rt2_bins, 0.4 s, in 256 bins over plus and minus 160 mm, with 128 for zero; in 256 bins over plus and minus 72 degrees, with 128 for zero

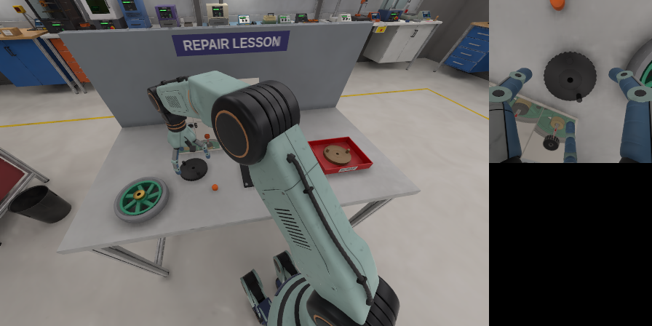R 549 169 78, -1 0 -100, 30 95 0, 129, tips 0 -73 147, 63 36 147, -63 36 147. Base. Camera 51 175 556, 59 -30 -75, -45 -89 0

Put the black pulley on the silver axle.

0 126 128 97 128 128 128 5 128 125 128 131 130 128 125 130 128 128 128 128
